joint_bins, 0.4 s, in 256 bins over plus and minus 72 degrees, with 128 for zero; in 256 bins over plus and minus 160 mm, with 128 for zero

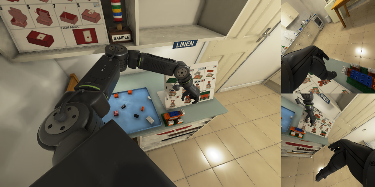R joints 5 98 28 142 100 -72 35, 351 -241 366, 0 0 -100, 92 39 0, 81, tips 13 -10 103, 18 89 104, 3 90 105, -11 90 102, -24 88 86. L joints 92 41 -101 97 103 -43 -22, 530 72 182, 2 -2 -100, -33 94 -2, 28, tips 13 -11 104, 13 -66 105, 5 -37 62, -9 -34 56, -18 -33 50. Torso joints 704. Base. Head 43 49. Camera 110 53 612, 48 45 -75, 68 -73 0

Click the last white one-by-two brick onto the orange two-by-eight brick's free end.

128 128 128 128 128 128 128 255 128 128 128 128 128 128 128 128 128 128 128 128 128 128 128 112 147 132 135 140 119 82 88 128 128 128 128 128 128 128 128 128 128 128 128 128 128 128 128 128 128 128 128 128
